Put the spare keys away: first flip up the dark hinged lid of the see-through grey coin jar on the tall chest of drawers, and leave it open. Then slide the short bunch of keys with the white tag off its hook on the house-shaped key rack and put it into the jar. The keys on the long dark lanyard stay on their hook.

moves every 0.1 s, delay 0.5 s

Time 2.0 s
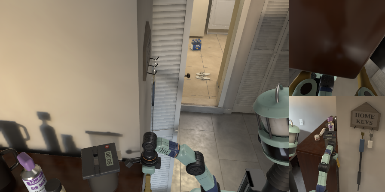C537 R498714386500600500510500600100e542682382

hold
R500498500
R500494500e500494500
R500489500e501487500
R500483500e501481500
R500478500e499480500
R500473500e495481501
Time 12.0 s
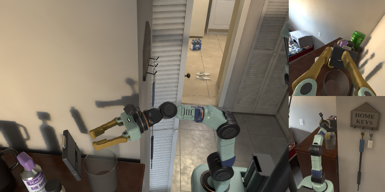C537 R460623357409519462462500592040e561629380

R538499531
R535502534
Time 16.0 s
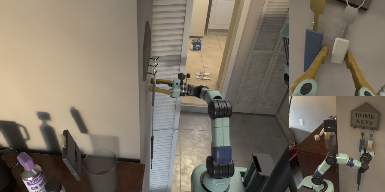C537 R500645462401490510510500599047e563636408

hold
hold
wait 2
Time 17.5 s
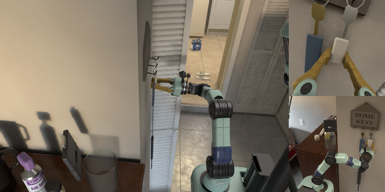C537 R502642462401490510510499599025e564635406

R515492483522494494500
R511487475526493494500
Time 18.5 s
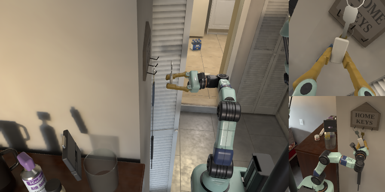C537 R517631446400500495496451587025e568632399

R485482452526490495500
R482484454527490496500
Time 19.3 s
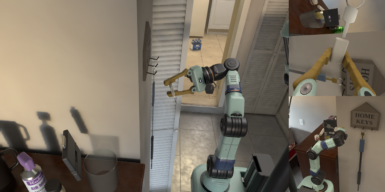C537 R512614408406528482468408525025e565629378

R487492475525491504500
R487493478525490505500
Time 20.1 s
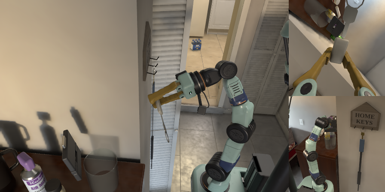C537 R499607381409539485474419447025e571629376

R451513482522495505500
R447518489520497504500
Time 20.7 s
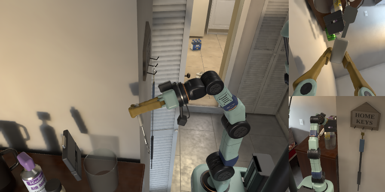C537 R483607369407534490494457410025e566629380

R479517504505499501500
R487512502503499500500
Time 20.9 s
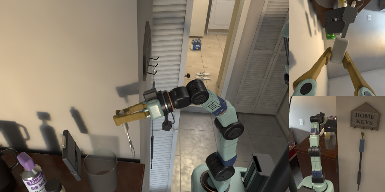C537 R471611366406533492498471404025e560629379

R492508501502499500500
hold
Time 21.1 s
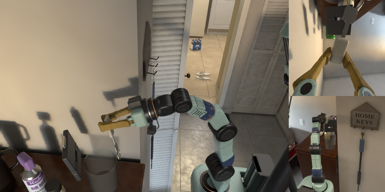C537 R461616366405532495499481402025e555630378

R499502500
hold
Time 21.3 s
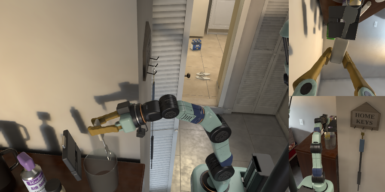C537 R454620367405531497499487401025e551631377

R500500501
hold
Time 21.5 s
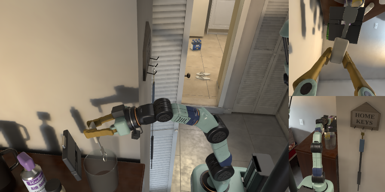C537 R451623367405531497500489401025e550631377

hold
R501509502500501498500
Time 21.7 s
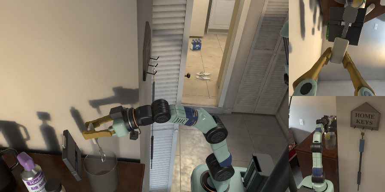C537 R450624367405531496501490400025e549631377

R502519505500502497500
R502527504500501496500
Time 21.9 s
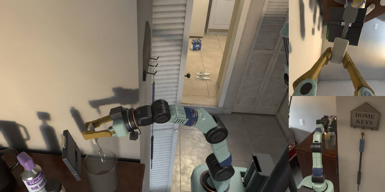C537 R450624367405531496501490400025e549631377

R501533502500500495500
R500535501500500494500
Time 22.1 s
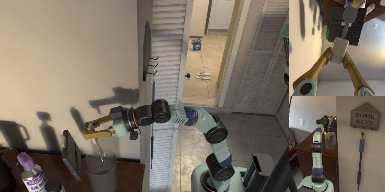C537 R450624367405531496501490400025e549631377

R499536500500500494500
R500535500500500495500
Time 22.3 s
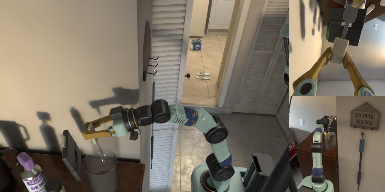C537 R450626368405532497500490400025e550631377

R501532500500500496500
R502527500500500496500
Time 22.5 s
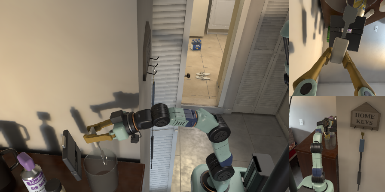C537 R450633369406535498499490400025e553630378

R502524501500500496500
R502520501500500497500
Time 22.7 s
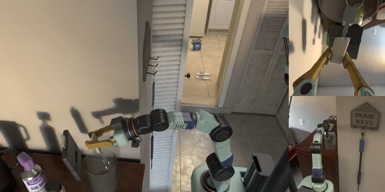C537 R450639369407537498499491400025e553630378

R501516500500501497500
R500513500
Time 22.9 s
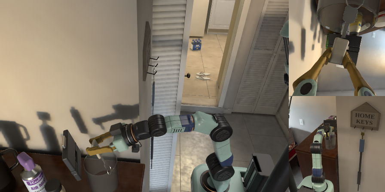C537 R450646369409541498498491400025e553630378

R501511500500500498500
R501507500
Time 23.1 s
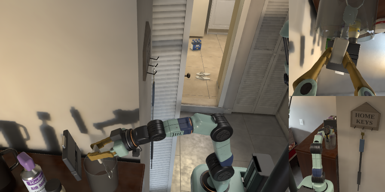C537 R450653369410544498498491400025e553630378

hold
hold
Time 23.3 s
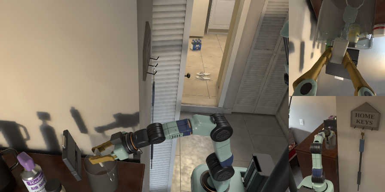C537 R450657369411545498498491400025e553630378

hold
R500499500500500500517
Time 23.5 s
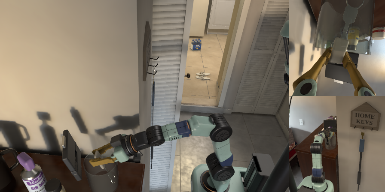C537 R450660369411546498497491400025e553630378

hold
R500500500
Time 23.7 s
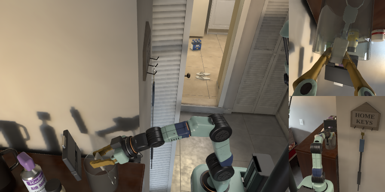C537 R450661369412547498497491400025e553630378

hold
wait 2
R503497501
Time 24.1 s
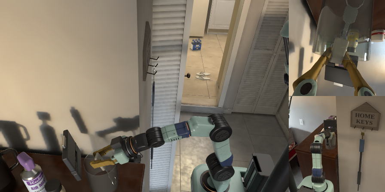C537 R450661369412547498497491400025e553630378

R508490501
R514484500
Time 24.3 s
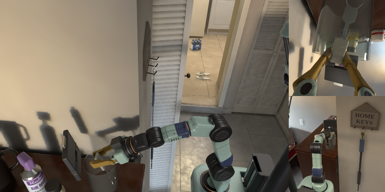C537 R450661369412547498497491400039e553630378

R518480500
R521477500
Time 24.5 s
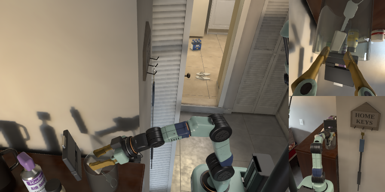C537 R450661369412547498497491400042e553630378

R523474500
R523474500
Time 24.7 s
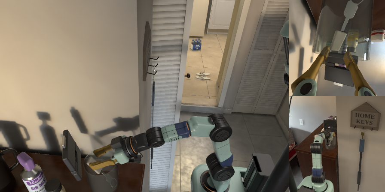C537 R451660369412547498497491400042e554630378

R523474500
R521476500
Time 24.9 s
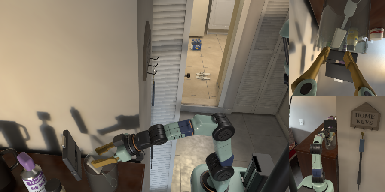C537 R455657369412547498497491400042e558629379

R517481500
R511488500
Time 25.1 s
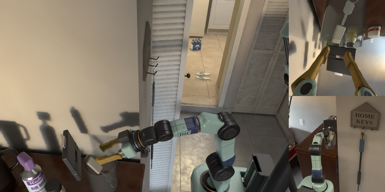C537 R459651369412547498497491400042e562629380

R504494500
hold
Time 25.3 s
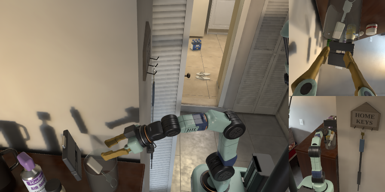C537 R464646369412547498497491400042e566629380

hold
hold
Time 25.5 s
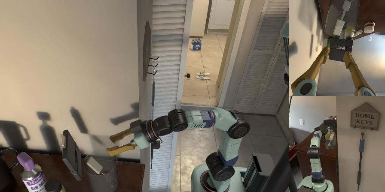C537 R469641369412547498497491400042e568629381

hold
hold
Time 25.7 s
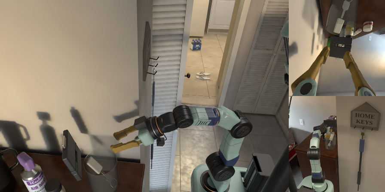C537 R470639369412547498497491400042e569629381

hold
hold
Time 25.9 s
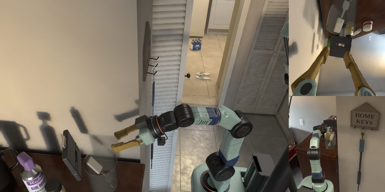C537 R471639369412547498497491400042e569629381

hold
hold
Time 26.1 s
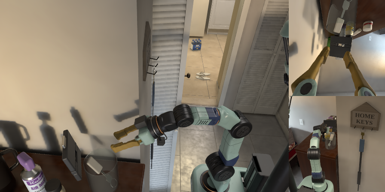C537 R470639369412547498497491400042e569629381

hold
hold
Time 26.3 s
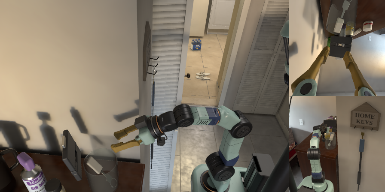C537 R470639369412547498497491400042e569629381

hold
hold
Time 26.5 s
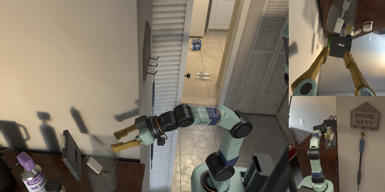C537 R470639369412547498497491400042e569629381

hold
hold
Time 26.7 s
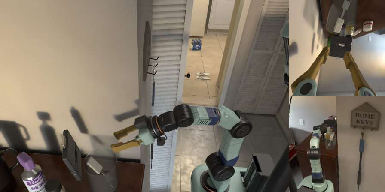C537 R470639369412547498497491400042e569629381

hold
hold
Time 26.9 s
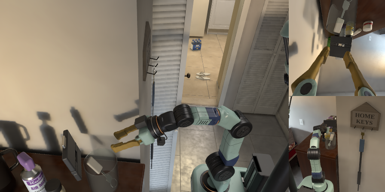C537 R470639369412547498497491400042e569629381

done
